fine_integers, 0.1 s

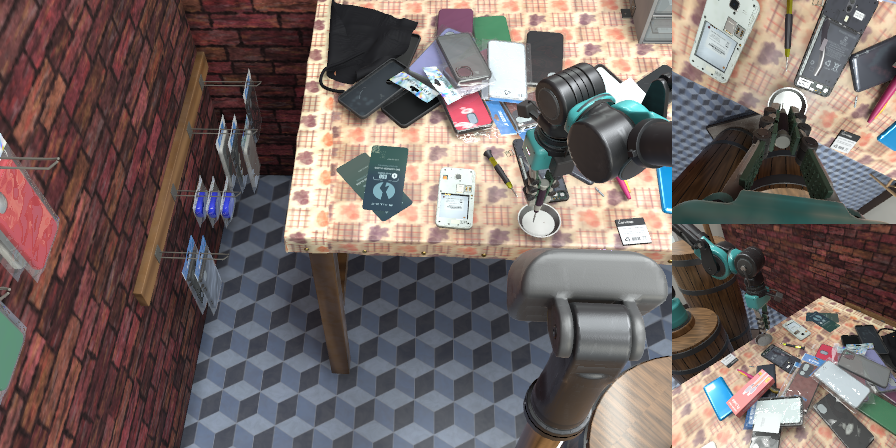R 339 470 82, 2 3 -100, 88 -47 0, 13. Camera -354 90 1116, 32 46 -83, 76 -65 -7
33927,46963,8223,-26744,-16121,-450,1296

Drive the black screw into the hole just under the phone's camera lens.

33989,46976,8064,-26745,-16120,-449,3
